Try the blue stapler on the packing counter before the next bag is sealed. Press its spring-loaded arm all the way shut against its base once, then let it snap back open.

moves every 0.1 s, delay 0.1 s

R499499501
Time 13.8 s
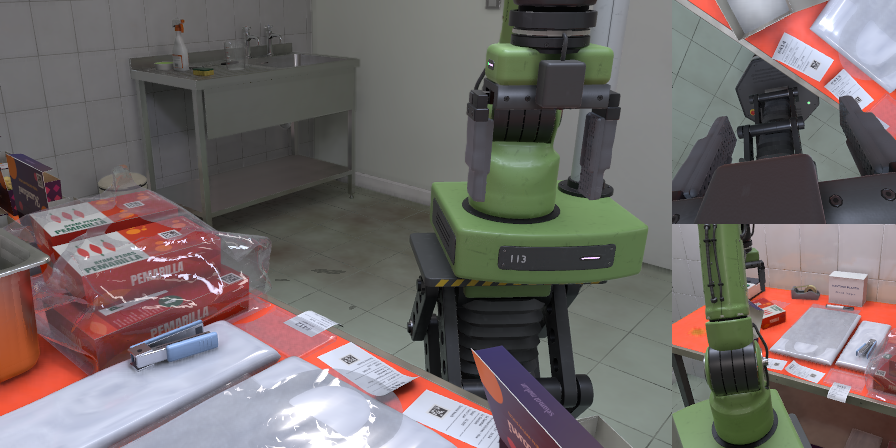C521 R546545395500600500400500497094e562472456

R495500505499502500500
R487502510498506501500
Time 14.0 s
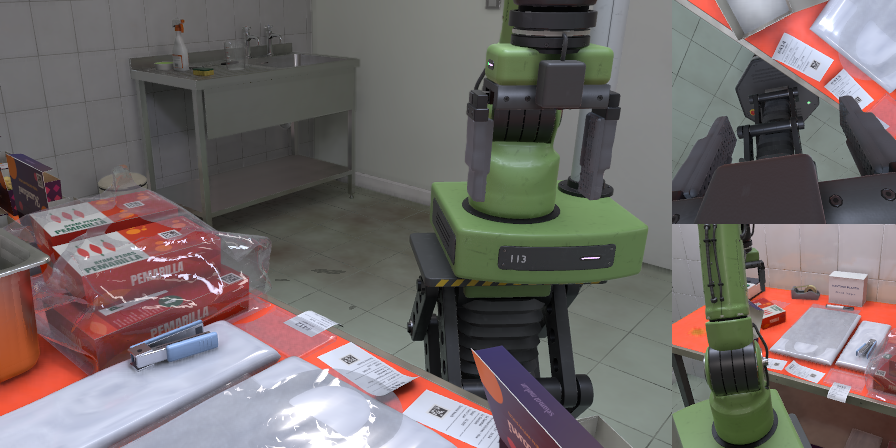C521 R546545395500600500400500497094e562472456

R477505516497510501500
R469507520496513502500
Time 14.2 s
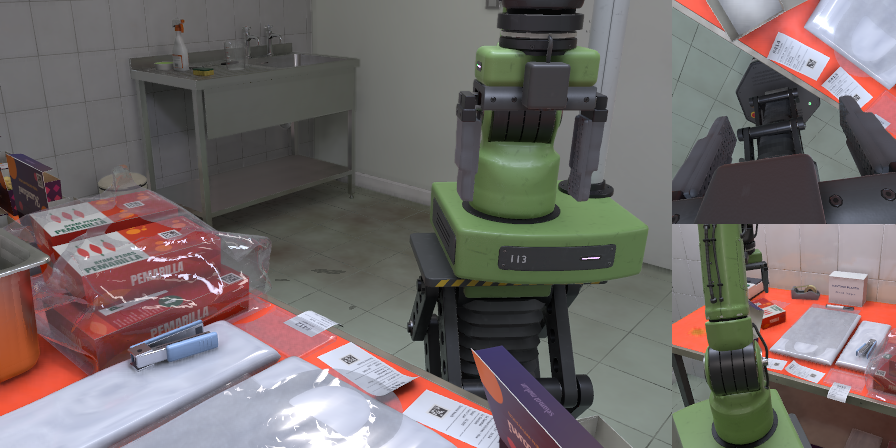C521 R543546397499600498400499502094e562472458

R463509523496514502500
R459511525496514502500
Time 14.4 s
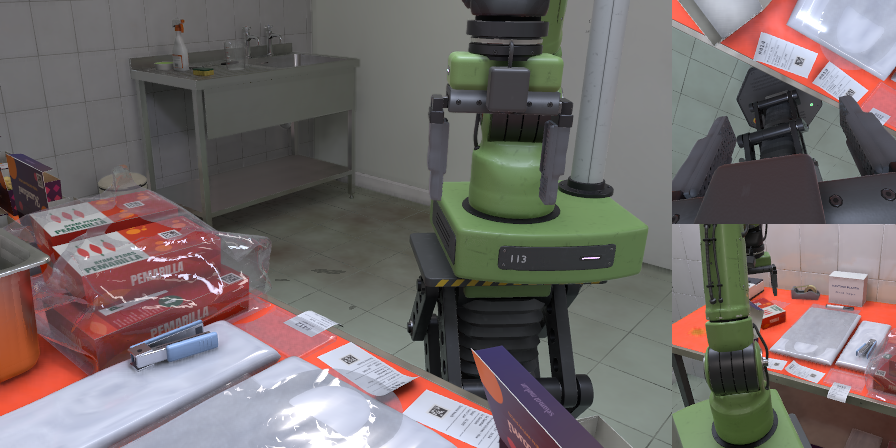C521 R536548401497600496401498512094e561470461

R455514526496514502500
R454514526496514502466
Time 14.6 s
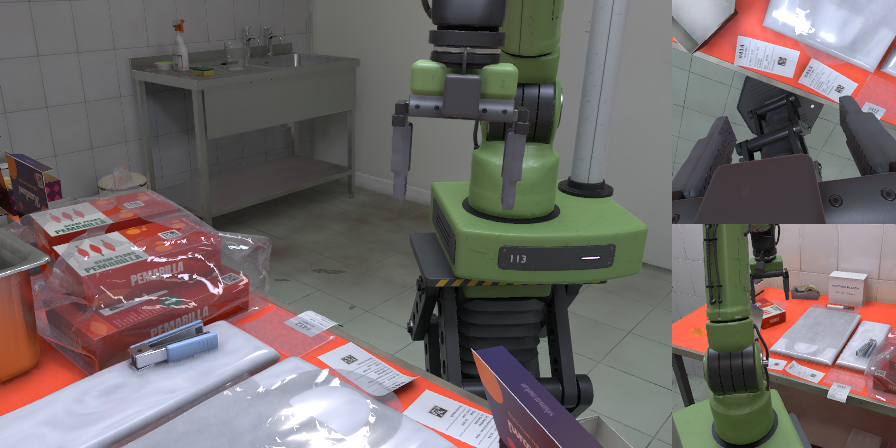C521 R527551407496600493403497522094e560469463

R455515525496514502500
R455515524496514502500
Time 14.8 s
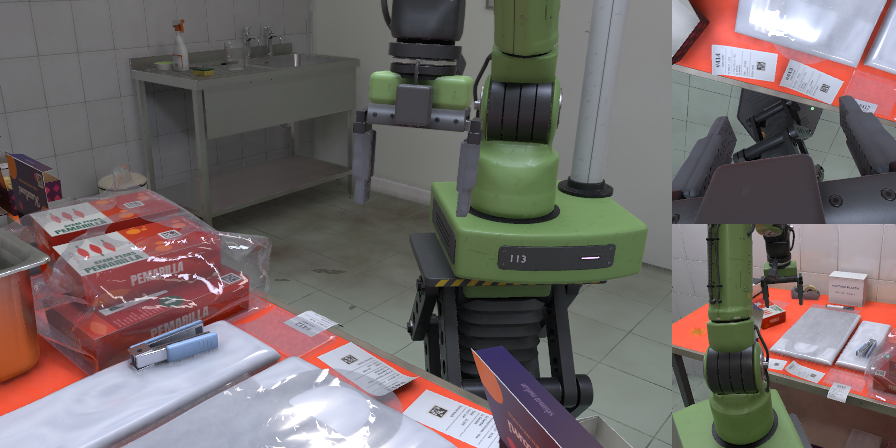C521 R517554412494599491405497532094e557469465

R455516523496514502500
R455517523496514502500
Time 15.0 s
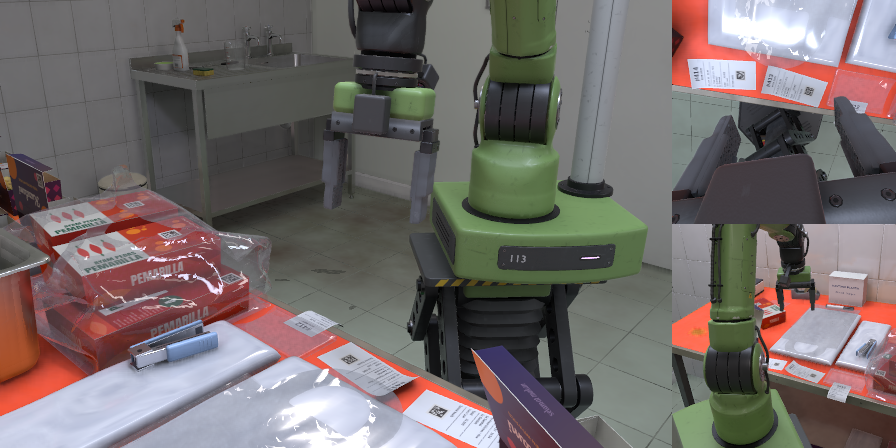C521 R508558417491599489409497542078e554470465

R455519522496514502500
R455520522496515502500
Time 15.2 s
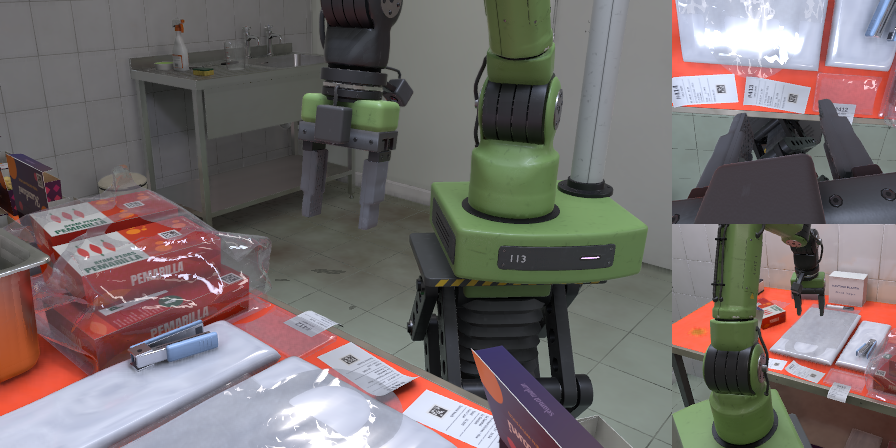C521 R499562421489599487414497551060e550471464

R455520521496514502500
R456521519496514502500
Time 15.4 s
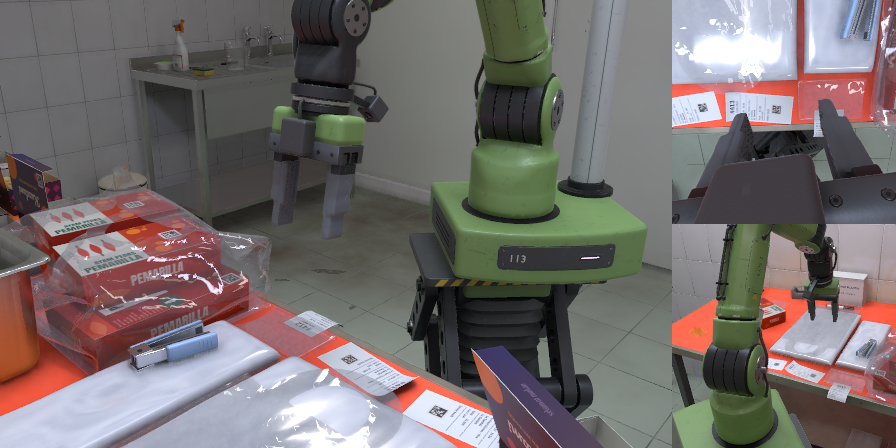C521 R489566426486598486420497560060e545473463

R456523518496514502500
R457526517496514502500
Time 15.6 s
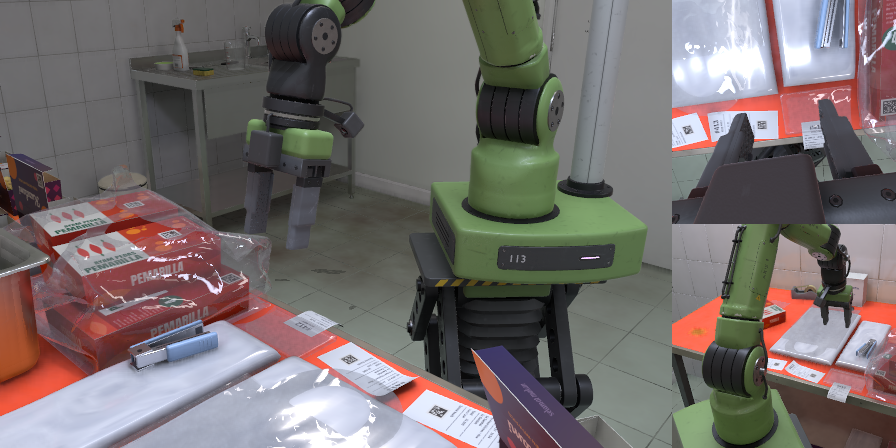C521 R480571429484597485426498568060e539476462

R463526514496512502500
R471525510497509502500
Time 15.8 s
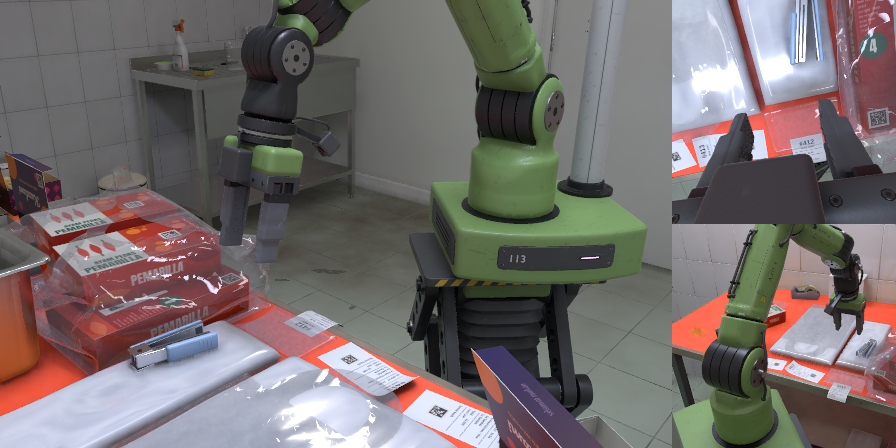C521 R471577433481597484433499575060e532480460

R481521505498505502500
R489516501
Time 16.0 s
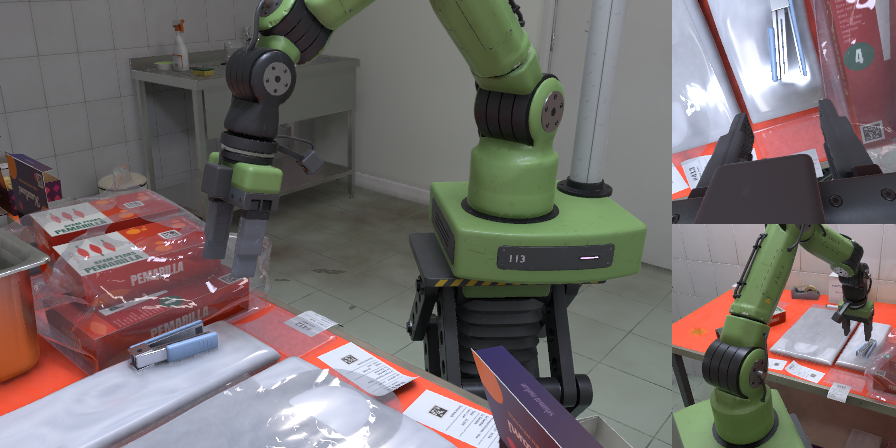C521 R466582434479596483438500578060e526484460

R496510500
hold
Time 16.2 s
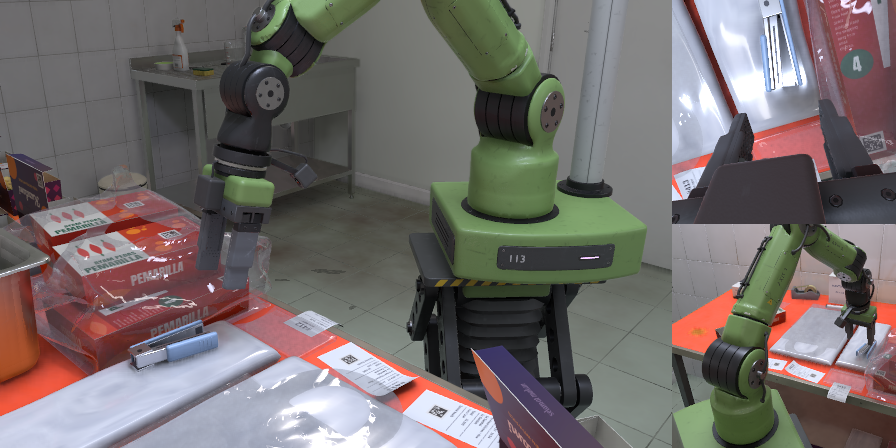C521 R464586434478596483438500579060e524487459

R501499501500500500500
R501498501
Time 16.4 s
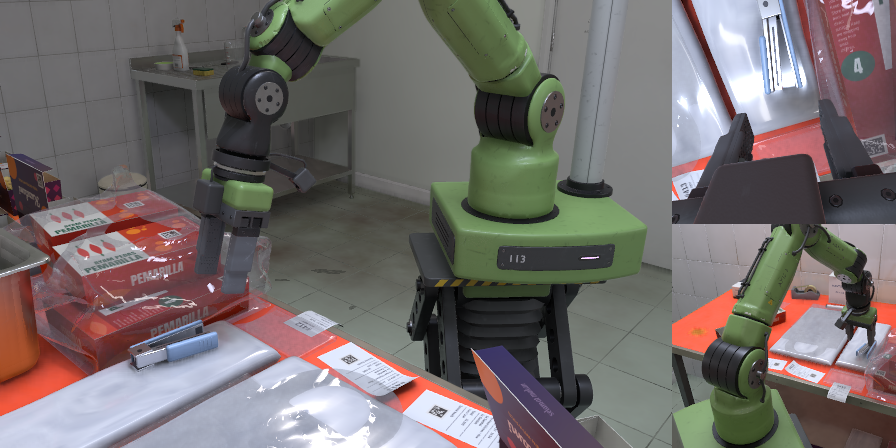C521 R463586434478596483438500579060e523488458

hold
R499504500
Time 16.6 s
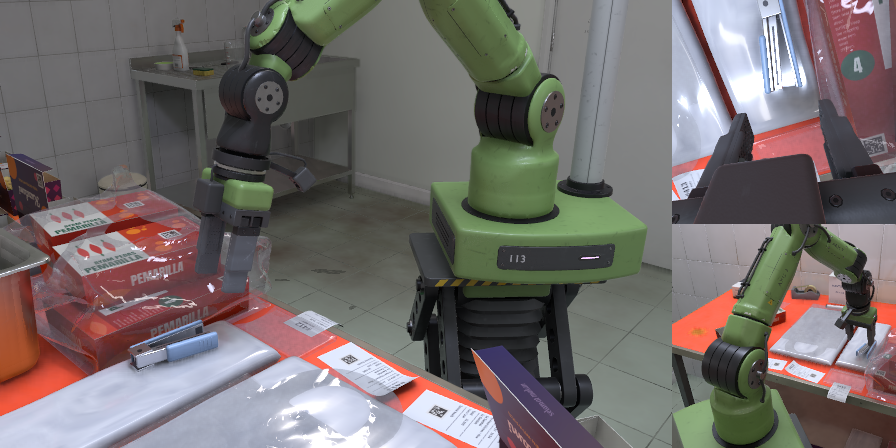C521 R464586434478596483438500579060e523488458

R496512499
R494521497
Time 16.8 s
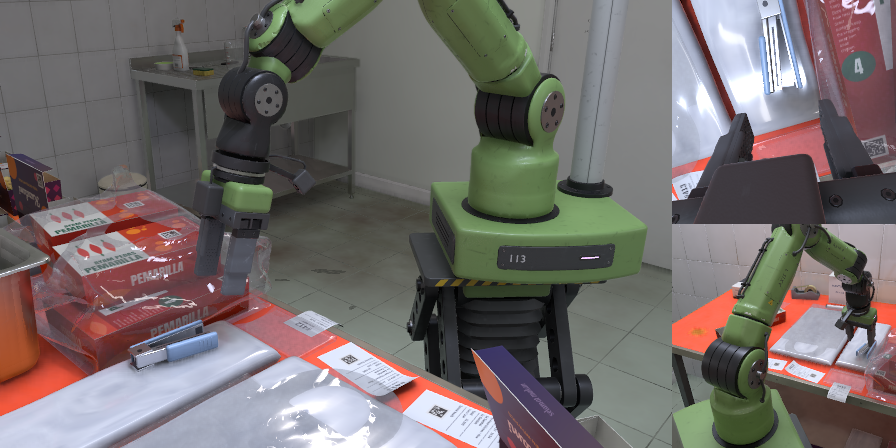C521 R463588434478596483438500579060e523488458

R493528496500501500500
R493528496
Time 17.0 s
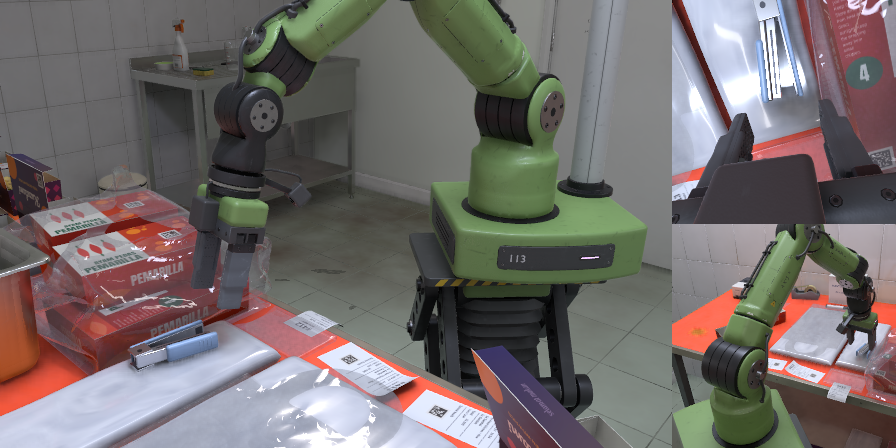C521 R462593433479596483438500579060e520491457

R495524497500500500460
R497517498500500500460
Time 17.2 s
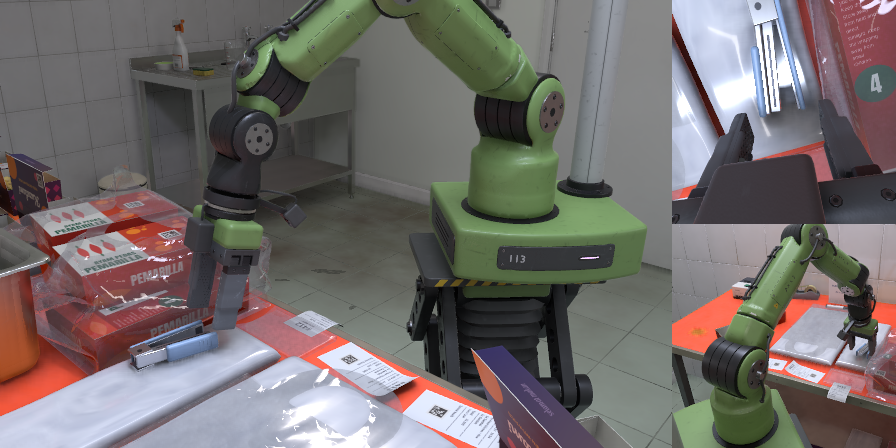C521 R460599432479596484439500579060e517496455

R498511499499500501460
R499505500499500501460
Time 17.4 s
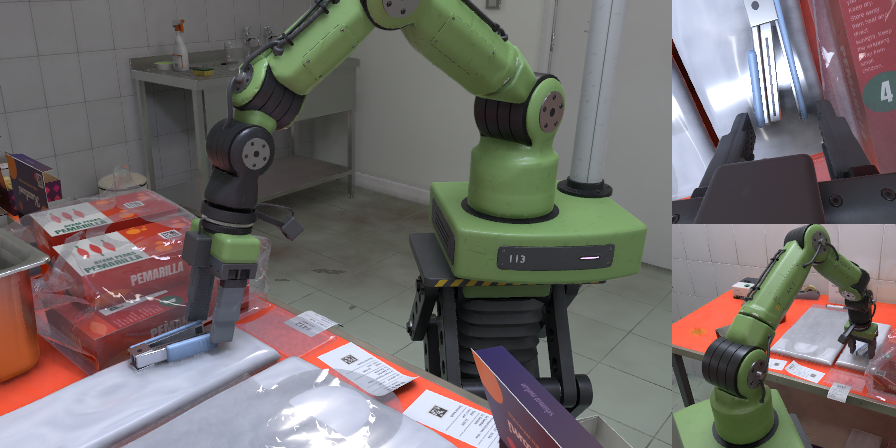C521 R459602432479596484439500579050e515499454

R501501500500500500460
R501499500500500500490
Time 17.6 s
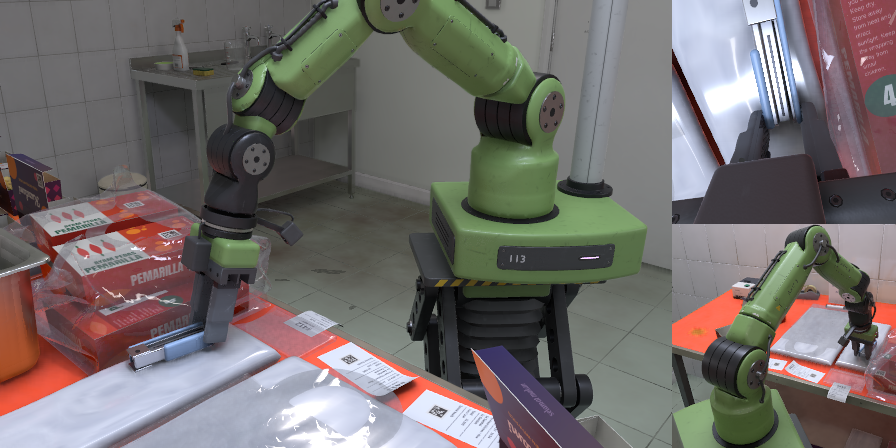C521 R459603432478596483439500579029e515500453

R501499500500500500490
R500499501500500500490
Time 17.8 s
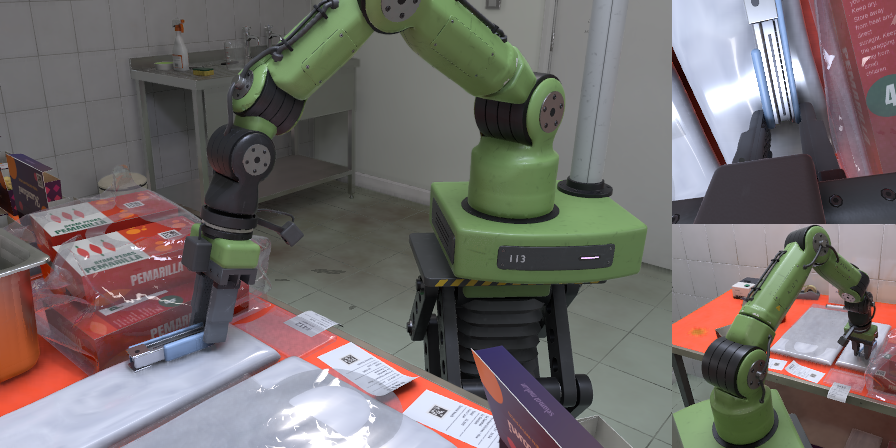C521 R459603431478596483439500579029e515500453

R500499501500500500490
hold
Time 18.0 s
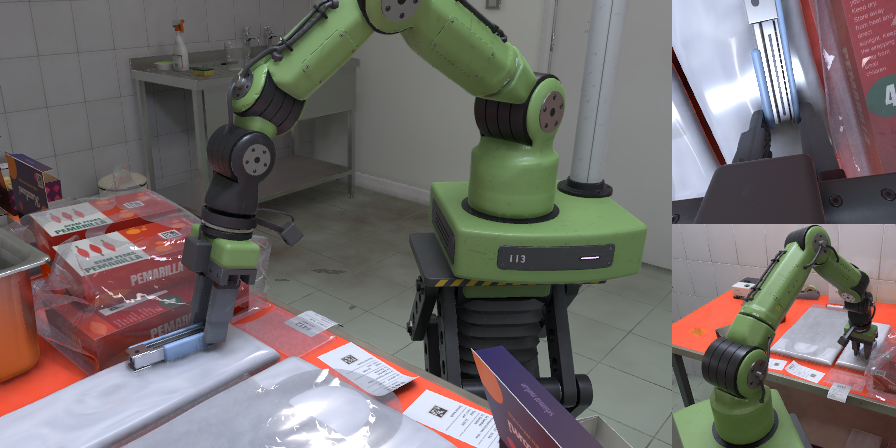C521 R459603431478596483439500579029e515500453

hold
R501499501
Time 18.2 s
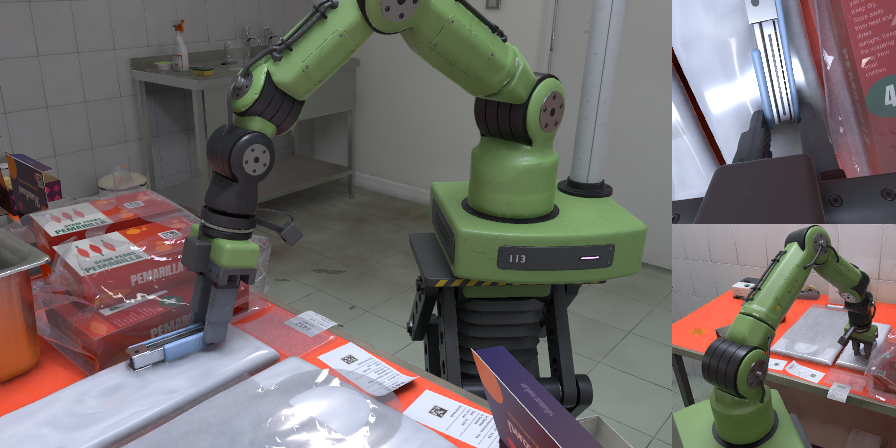C521 R459603431478596483439500579029e515500453

hold
hold
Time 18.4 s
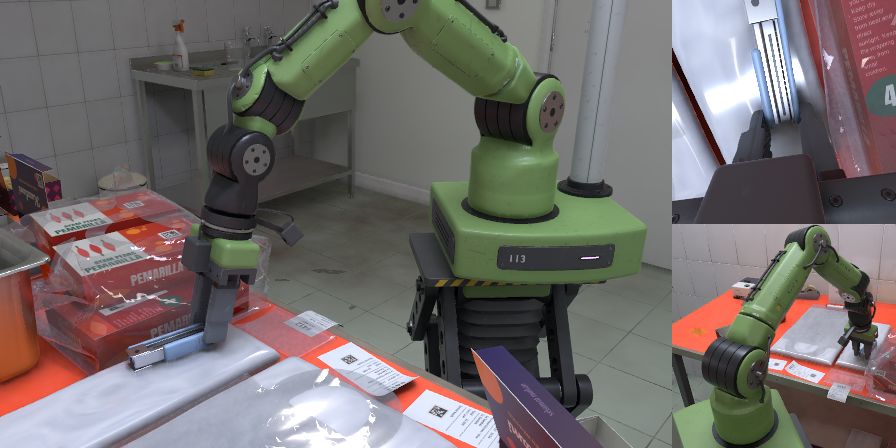C521 R459603431478596483439500579029e515500453

R501499501500500500532
hold
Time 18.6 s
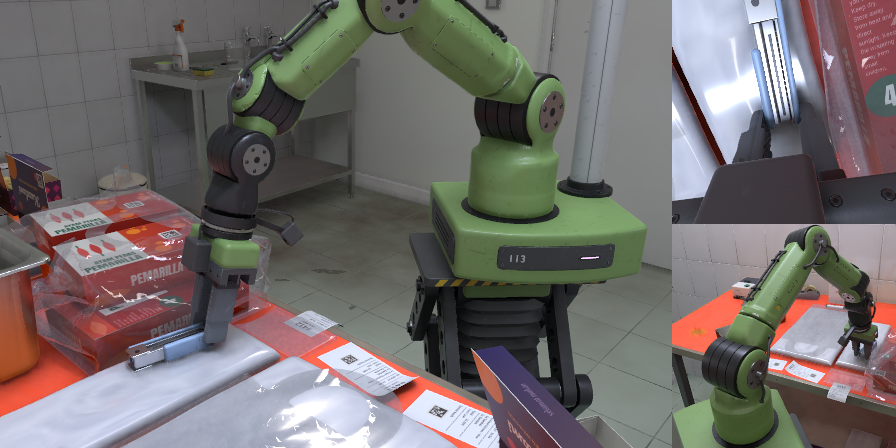C521 R459603431478596483439500579029e515500453

hold
hold
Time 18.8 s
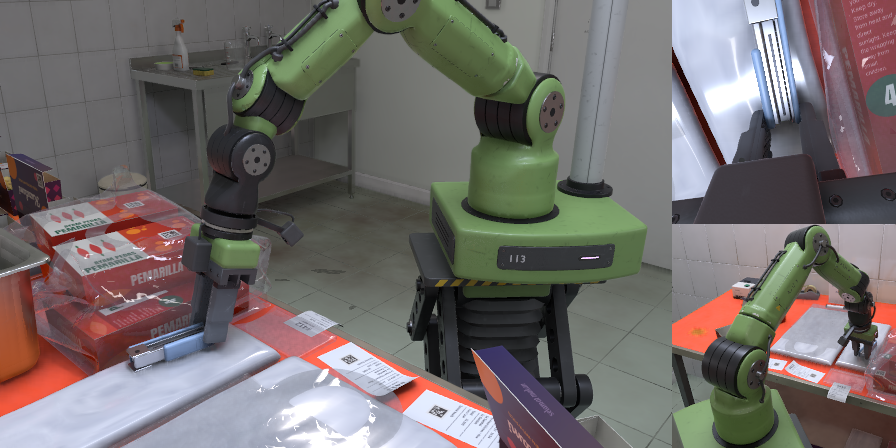C521 R459603431478596483439500579029e515500453

hold
hold
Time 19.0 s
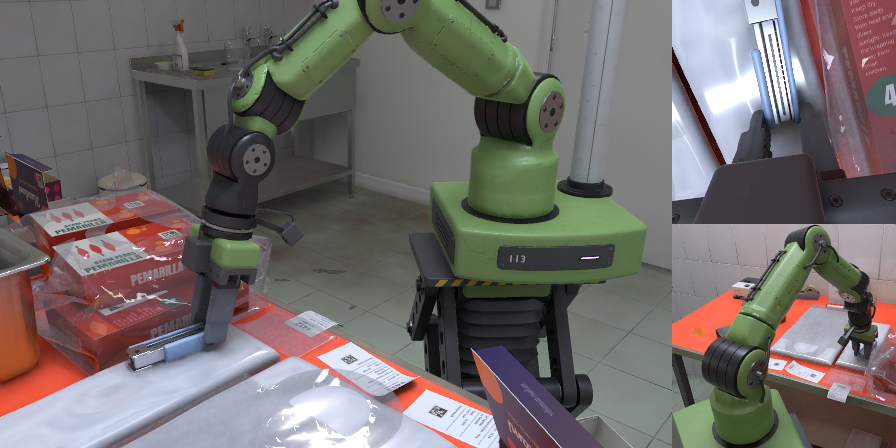C521 R459603431478596483439500579029e515500453

hold
hold
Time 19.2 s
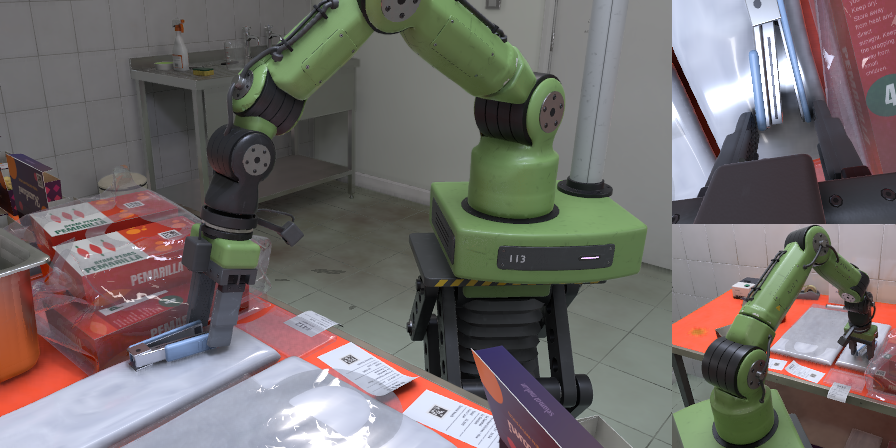C521 R459604431478596483439500579058e515500453

R500497501
R502490502
